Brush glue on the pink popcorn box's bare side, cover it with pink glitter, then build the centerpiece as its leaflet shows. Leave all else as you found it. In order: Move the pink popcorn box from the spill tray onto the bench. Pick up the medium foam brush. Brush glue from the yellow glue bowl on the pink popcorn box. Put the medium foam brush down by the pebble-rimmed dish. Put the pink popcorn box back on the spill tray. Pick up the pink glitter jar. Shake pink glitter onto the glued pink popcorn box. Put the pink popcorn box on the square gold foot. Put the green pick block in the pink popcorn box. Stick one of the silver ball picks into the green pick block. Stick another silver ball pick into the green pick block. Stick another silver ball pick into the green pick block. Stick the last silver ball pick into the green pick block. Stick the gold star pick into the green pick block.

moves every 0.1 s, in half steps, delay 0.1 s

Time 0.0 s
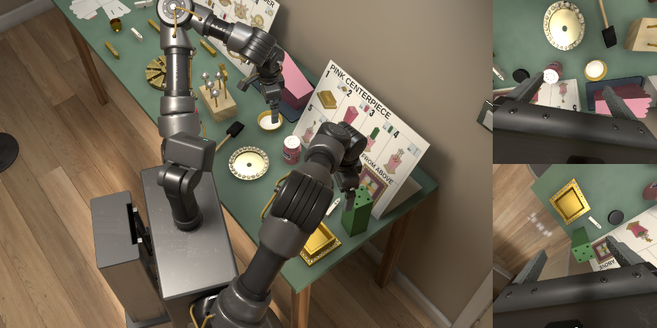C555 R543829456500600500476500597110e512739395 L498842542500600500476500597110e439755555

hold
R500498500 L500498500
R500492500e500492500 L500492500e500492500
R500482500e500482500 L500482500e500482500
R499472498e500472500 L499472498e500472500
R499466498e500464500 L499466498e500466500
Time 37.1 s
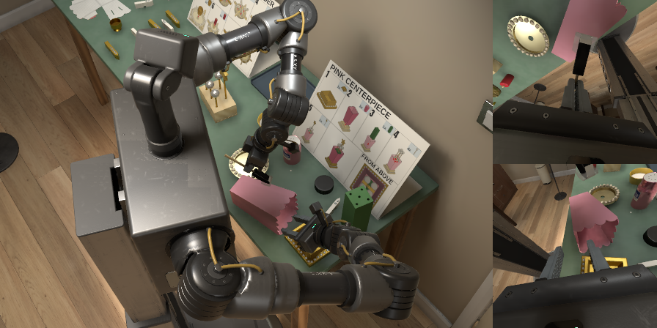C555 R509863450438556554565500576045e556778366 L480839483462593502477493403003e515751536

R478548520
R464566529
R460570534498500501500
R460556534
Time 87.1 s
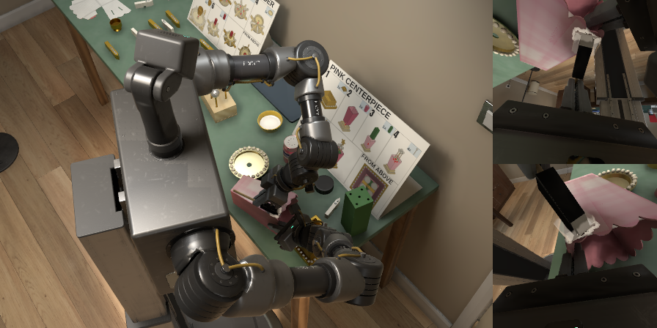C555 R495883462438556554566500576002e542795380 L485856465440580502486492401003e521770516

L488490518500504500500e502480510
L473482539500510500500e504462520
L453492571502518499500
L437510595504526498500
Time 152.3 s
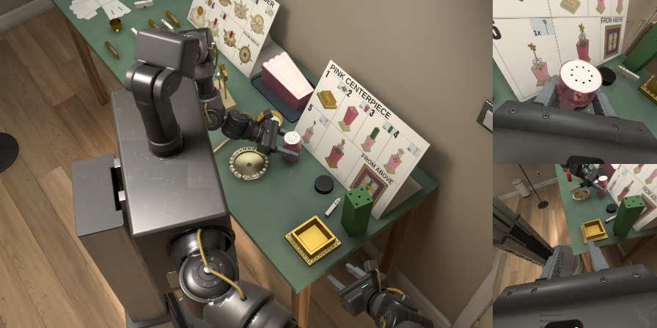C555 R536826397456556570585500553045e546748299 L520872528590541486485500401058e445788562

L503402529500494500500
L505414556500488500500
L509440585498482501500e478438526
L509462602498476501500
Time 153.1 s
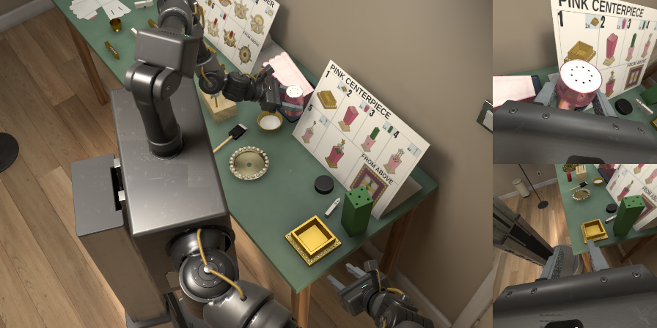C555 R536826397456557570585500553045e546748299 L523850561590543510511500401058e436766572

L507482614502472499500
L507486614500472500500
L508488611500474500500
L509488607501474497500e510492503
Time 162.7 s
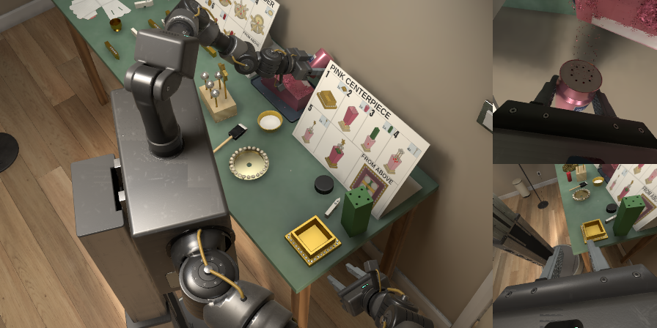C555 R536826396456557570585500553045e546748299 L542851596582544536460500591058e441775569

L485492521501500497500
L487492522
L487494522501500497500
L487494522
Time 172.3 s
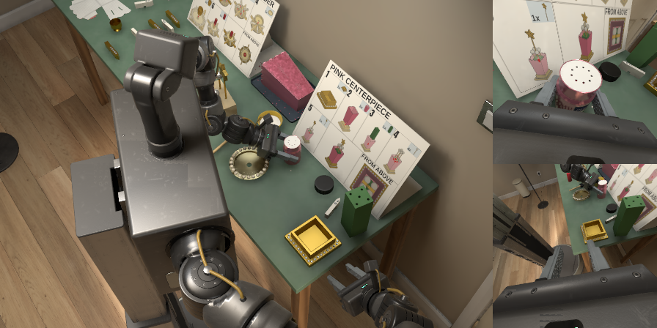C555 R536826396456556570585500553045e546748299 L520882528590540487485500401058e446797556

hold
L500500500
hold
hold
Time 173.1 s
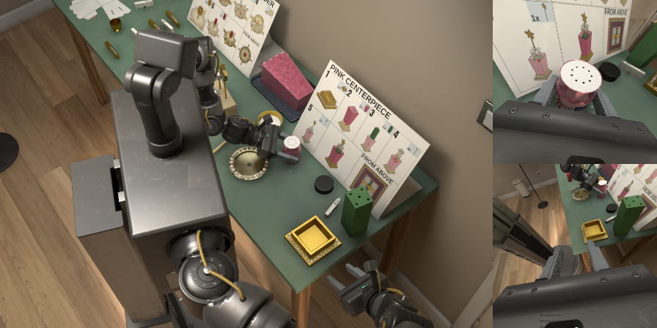C555 R536826396456557570585500553045e546748299 L520882528590541487485500401076e446797556

hold
hold
hold
hold
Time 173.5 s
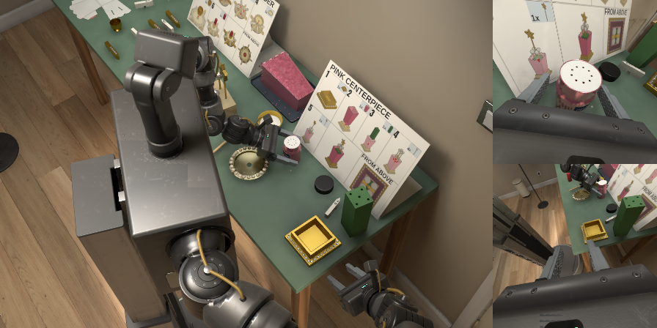C555 R536826396456557570585500553045e546748299 L520882528590541487485500401090e446797556

hold
L474482506500500500520
L447460508
L429434511
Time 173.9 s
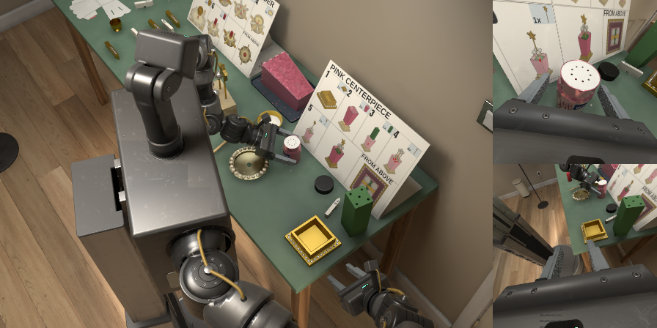C555 R537827396456556570585500553045e546748299 L515878529590541487485500401095e443793559

L429414511498502501500
L441400520493498505500
L457402526485492510500
L482434540472482522500
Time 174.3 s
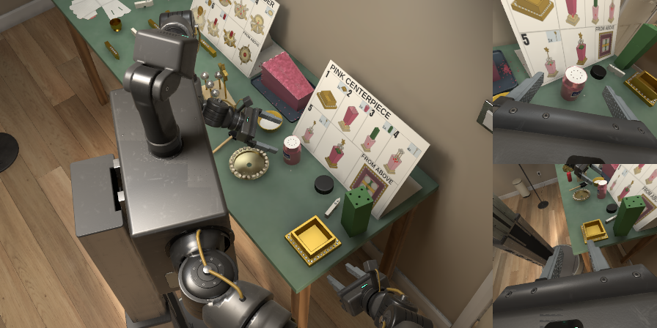C555 R536826397456556570585500553045e546748299 L502860532589544487488495401110e432775568

L502472553459474532500
L515496559454468536500
L516504560452466537500
L513504559456464535500
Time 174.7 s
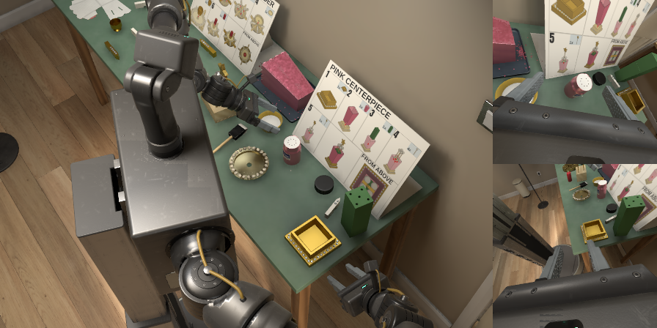C555 R536826396456556570585500553045e546748299 L504857543579560489513465407110e428760573

L512504562459460536500
L511504560461458537500
L512504562463456537500
L512504558466454538500
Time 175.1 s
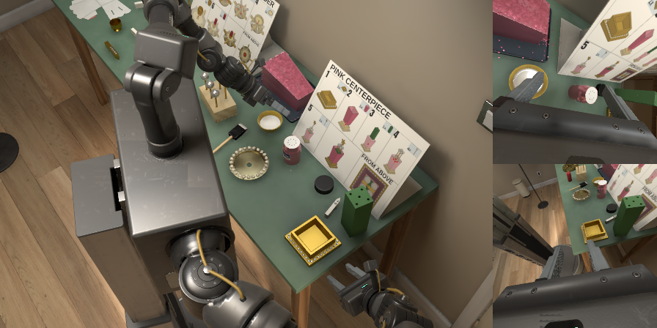C555 R536826396456557570585500553045e546748299 L506858554567574490544450425110e427755574

L511504560469450536500
L511504560471448535500
L511504560473448535500
L513502559477446535500e546500503
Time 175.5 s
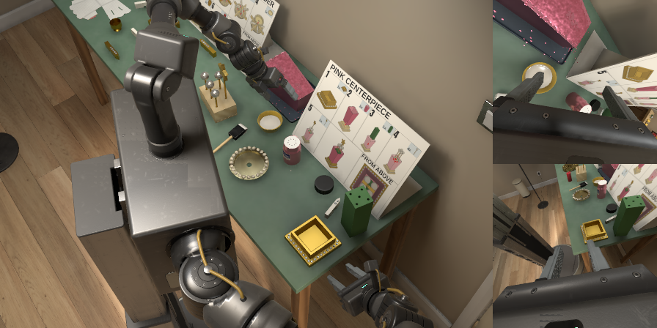C555 R536826396456557570585500553045e546748299 L509859568548588493580453463110e431753574

L512502558479446534500e559502502
L512502558484444535500
L511502558486442534500
L511502560489440532500
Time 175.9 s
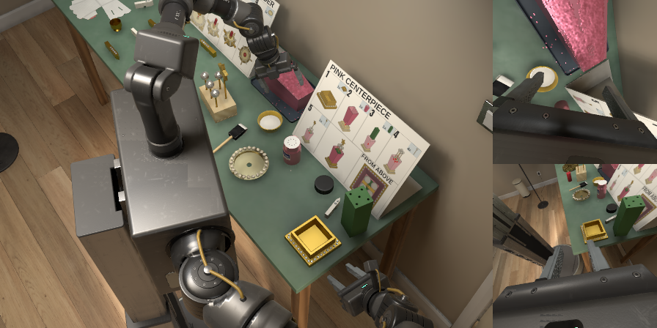C555 R536826396456557570585500553045e546748299 L511859580528596496596472504110e443754574

L511502558491440532500
L512502558495442530500
L511502554499446529500
L509502544500456526500
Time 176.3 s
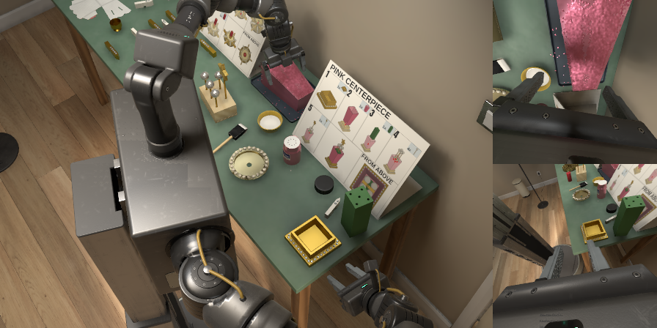C555 R536826397456557570585500553045e546748299 L513859592508600499589493544110e460757571

L506502532501468519500
L502502516502482510500
hold
L498500501
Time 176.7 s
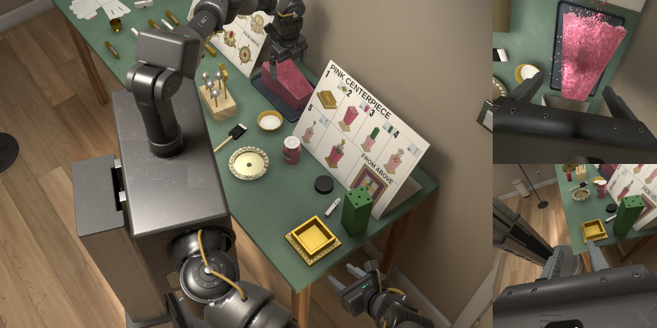C555 R537827396456556570585500553045e546748299 L514859596500600500582500558110e469759568

hold
hold
L510530504500500500500
L518560508
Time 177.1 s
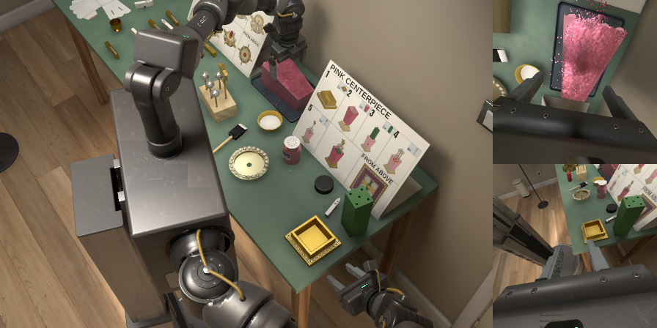C555 R536826396456557570585500553045e546748299 L515861597500600500582500558110e471760567

L517576506500498500500
L513572506
L503564503
L501552502
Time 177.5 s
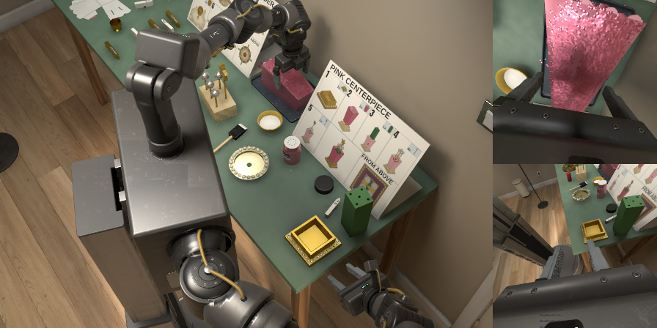C555 R537827397456557570585500553045e546748299 L517876598500600500581500558110e482773558

L498530501
hold
hold
hold
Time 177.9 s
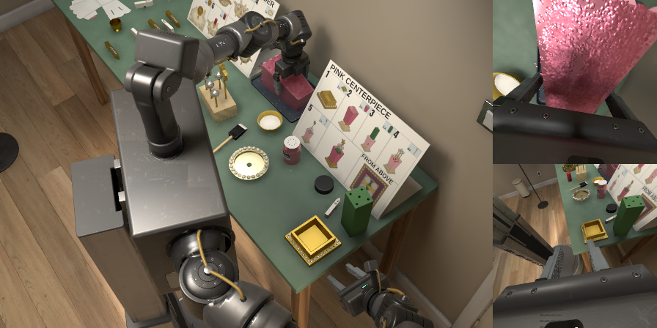C555 R536826396456557570585500553045e546748299 L517879598500600500581500558110e485778554

L500500500500500500472
hold
hold
hold
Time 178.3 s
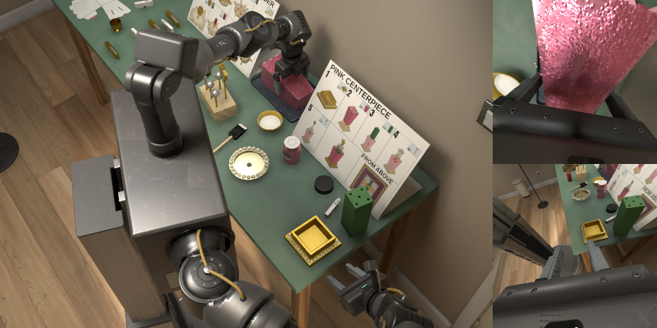C555 R536826396456557570585500553045e546748299 L517880598500600500581500558096e485778554

hold
hold
hold
L500500500500500500494
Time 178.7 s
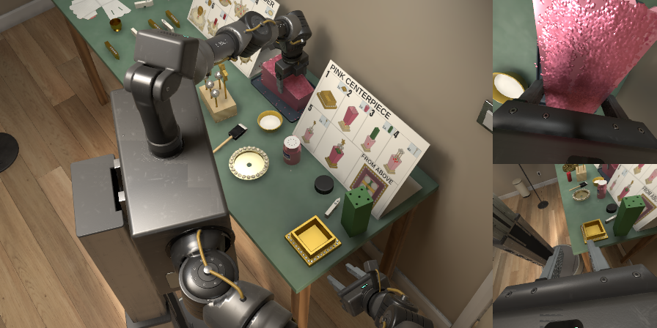C555 R536826396456557570585500553045e546748299 L517880598500600500581500558087e485778554

hold
hold
hold
hold
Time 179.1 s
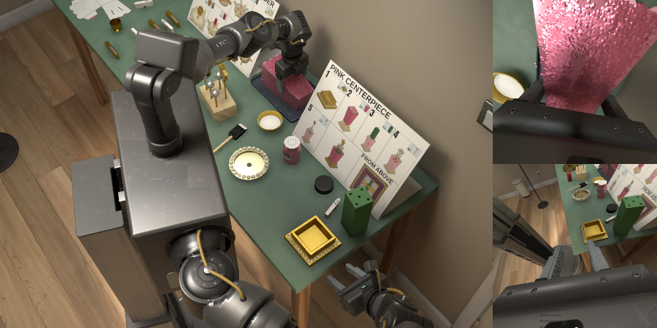C555 R536826396456557570585500553045e546748299 L517880598500600500581500558086e485778554

hold
L499484503503504503500
L499468509506508504500
L497468519513514506500
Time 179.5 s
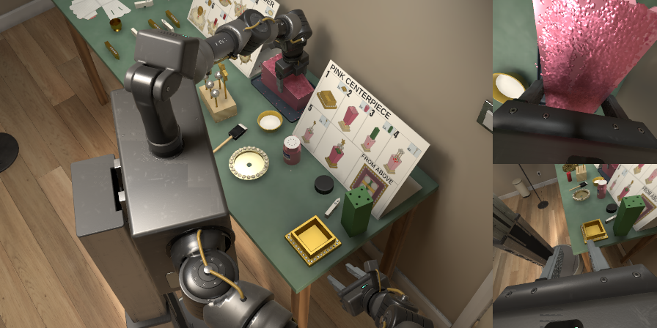C555 R536826397456556570585500553045e546748299 L517877599498600502583500556087e483774556

L495478524518520508500
L495484526521522509500
L499484529521522509500
L499486529522524511500
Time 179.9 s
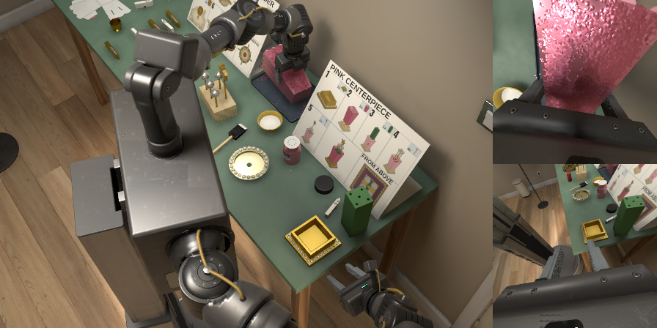C555 R536826396456557570585500553045e546748299 L516873604494598516590498543087e481770560

L498486527523524510500
L496486527523524508500
L495486526521522509500
L498486522521518509500
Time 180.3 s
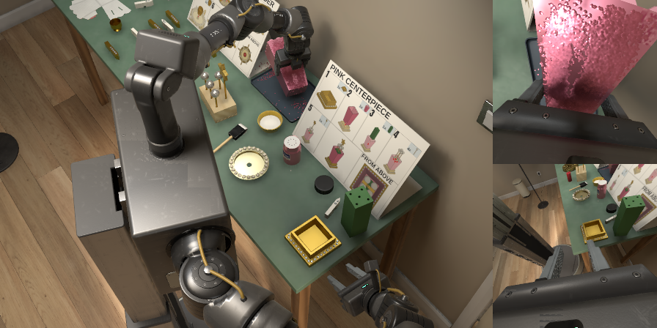C555 R536826396456556570585500553045e546748299 L516870609492595531596499528087e480768561

L503488514523516508500
L502492506522512506500
L504494500521508504500e504492498
L504494498519504503500
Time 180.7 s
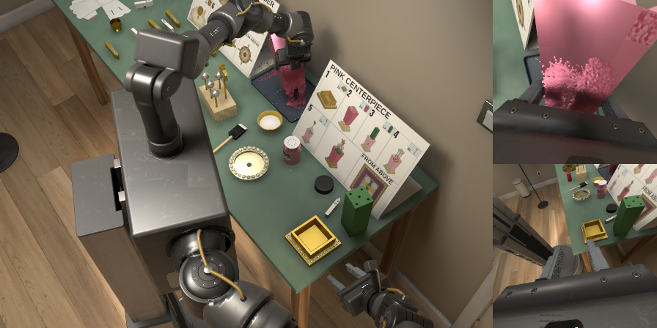C555 R536826396456557570585500553045e546748299 L516868612491587548598500518087e480766562

L507494495519504503500
L504494494519502503500
L504494494519502503500
L504496494519504503500
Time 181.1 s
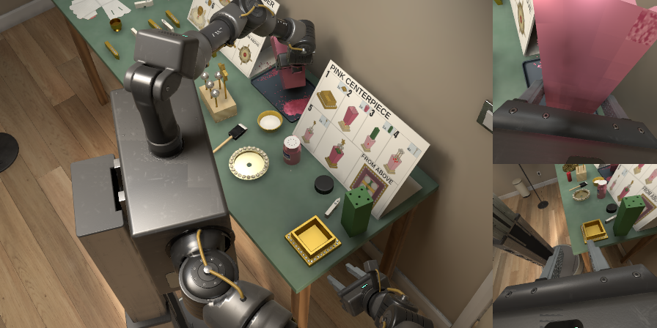C555 R536826396456557570585500553045e546748299 L517867611490580559599500516086e482766560

L504496494519504503500
L504494494519504503500
L505492496518504501500
L503496497512502502500
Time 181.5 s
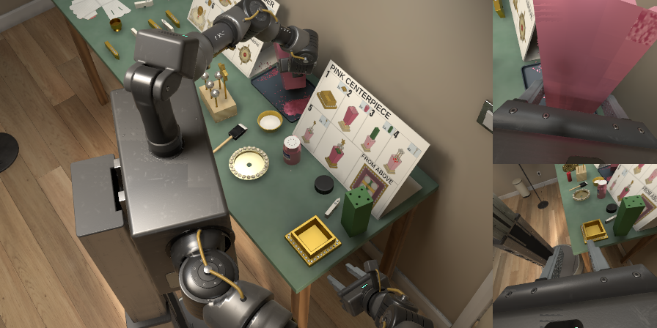C555 R536826396456557570585500553045e546748299 L518866610491572569599500513086e485768558

hold
hold
hold
hold
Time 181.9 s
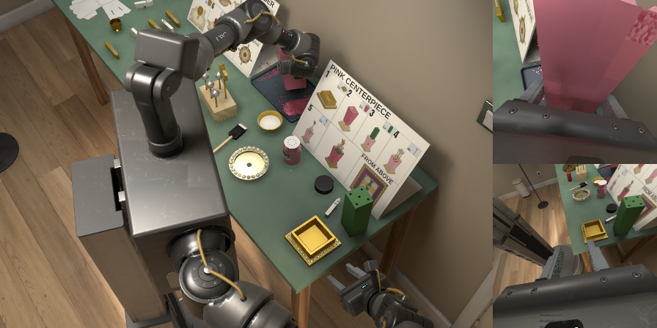C555 R536826396456557570585500553045e546748299 L518866609490570571599500513086e485769558

hold
L498476486500516500500
L494450470500532500500
L488428455499546498500
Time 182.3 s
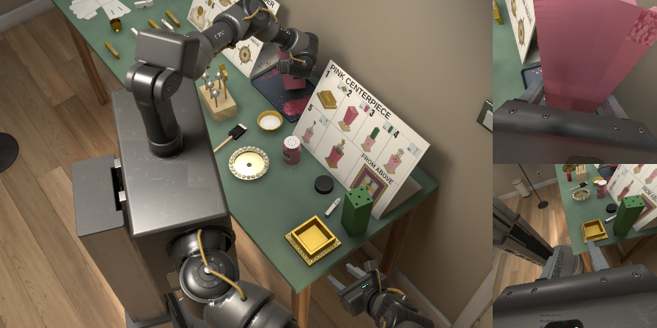C555 R537827397456556570585500553045e546748299 L518862607498570571600501502086e480763562

L485420446499552498500e400428556
L487416441500554500500e383440552
L489416440500554500500e368454543
L496412441503556497500
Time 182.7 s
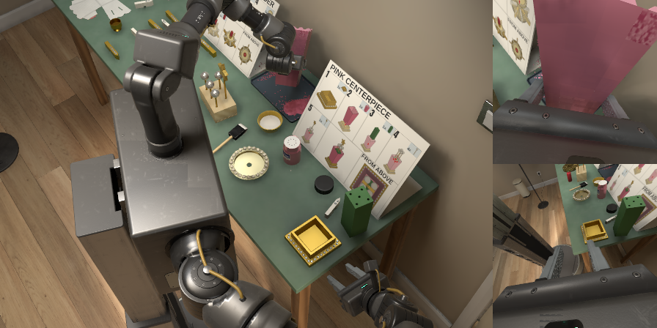C555 R536826396456556570585500553045e546748299 L515845595524570567594501466086e458750573

L499412440505556496500
L509418436506556493500
L516430429508556493500
L522458416506556493500
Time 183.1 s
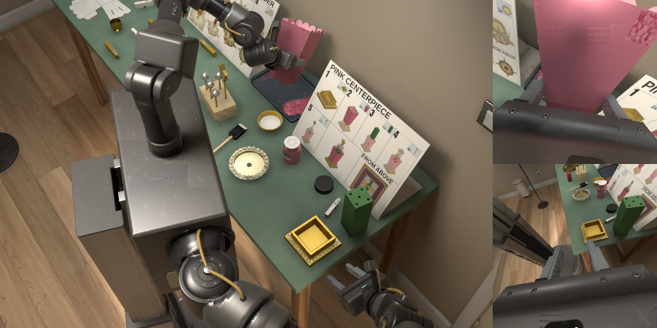C555 R536826396456556570585500553045e546748299 L516829582550567555574500433086e433745575

L526484403504556494500
L526504394502558495500
L526514393501558497500
L524518389499558498500
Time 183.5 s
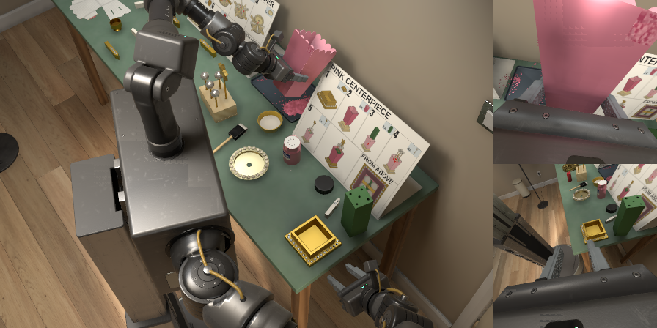C555 R536826396456557570585500553045e546748299 L521829562569565533543500410086e429747575

L523516385499558498500
L521516386499556498500
L520518384499558498500
L520520384498556496500
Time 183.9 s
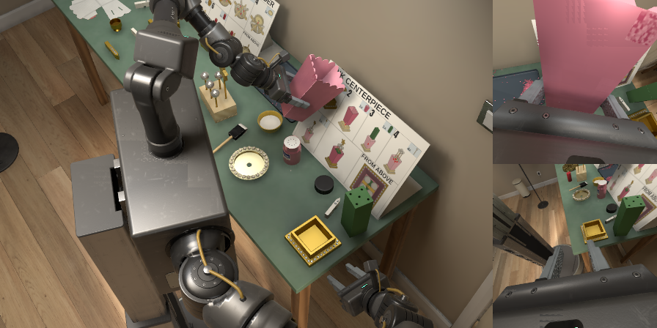C555 R536826396456557570585500553045e546748299 L525832539577564504505500400086e435750575

L517520381498556494500
L513520378495552489500
L508520376491548484500
L502522376487542479500
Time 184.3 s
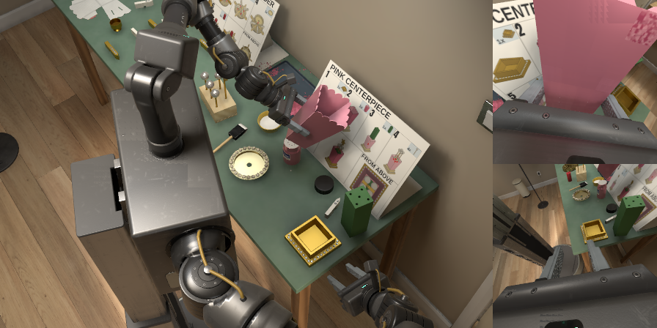C555 R536826396456557570585500553045e546748299 L528837514577559474469498405086e445757574

L500522377484538476500
L498524378481536475500
L498522378481534475500
L497522380482534473500e559578459
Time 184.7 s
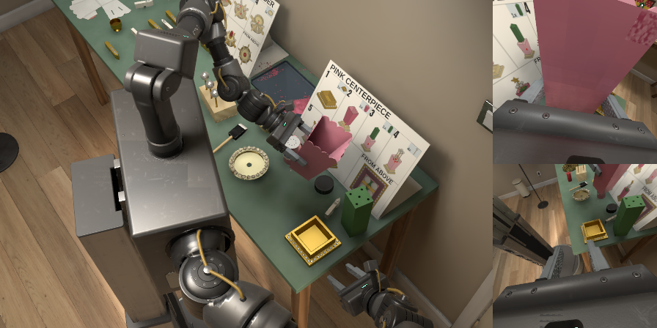C555 R536826396456557570585500553045e546748299 L528841490575541448445495416086e455772568

L496522379482534473500e560578452
L494522379481534475500e557578444
L494522384482532477500e553574440
L493526393484530476500
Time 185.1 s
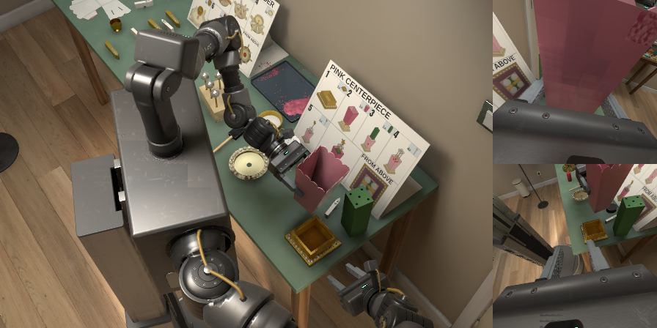C555 R536826396456557570585500553045e546748299 L527845468567523430428496430086e465784561

L495534407485526480500
L495542444491516489500
L497546477
L498530496
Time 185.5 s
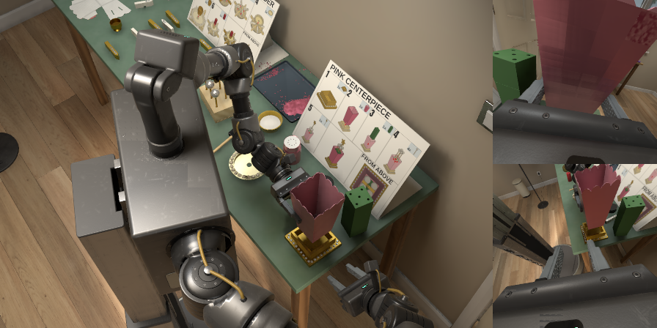C555 R537827396456556570585500553045e546748299 L526854452557509419418500442086e472799547

L498512501500500500500
hold
L500500500
hold
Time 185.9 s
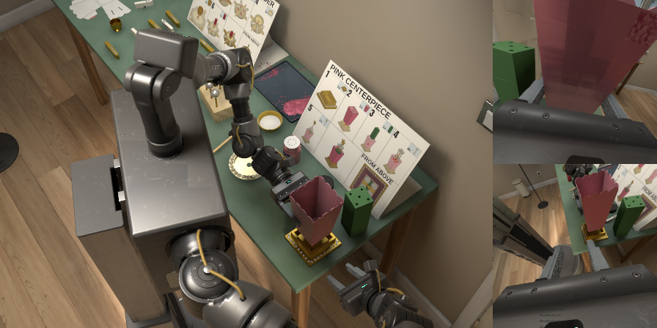C555 R536826397456557570585500553045e546748299 L526855452557509419418500442086e472800546

hold
L499514498
L498530496502502499500
L498538496
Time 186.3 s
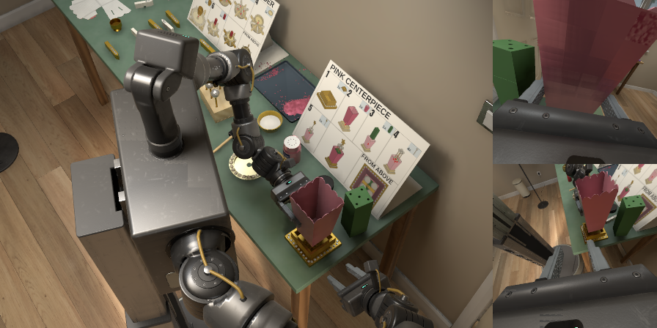C555 R536826396456557570585500553045e546748299 L526858452557509418418500443086e472802544

L499536498
L500536500
L500534500
L500522500
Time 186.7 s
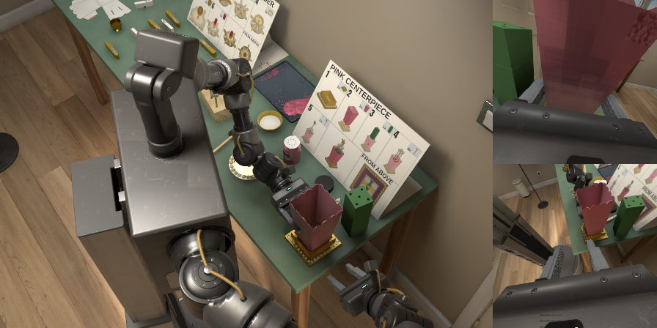C555 R536826396456557570585500553045e546748299 L526866452557509418418501443086e471806540

hold
L500500500
hold
hold
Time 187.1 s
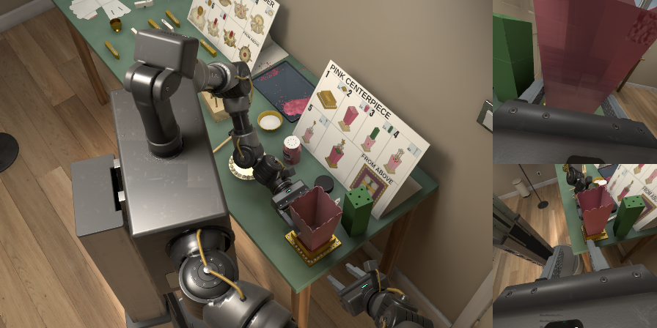C555 R536826396456557570585500553045e546748299 L526867452557509418418501443086e471807539

hold
hold
L500502500
L500506500498500501500
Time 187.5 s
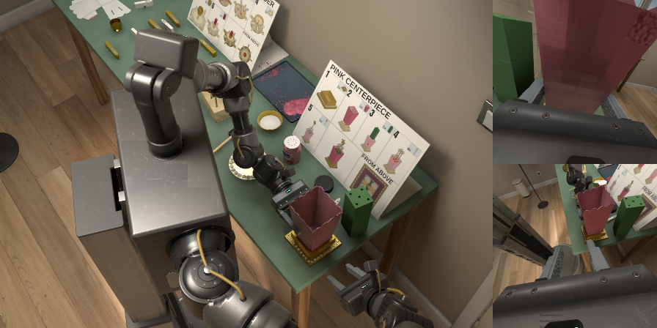C555 R536826396456557570585500553045e546748299 L526867452557509418418501443086e471807539

L500508500
L499508498
L499508498
L499508498
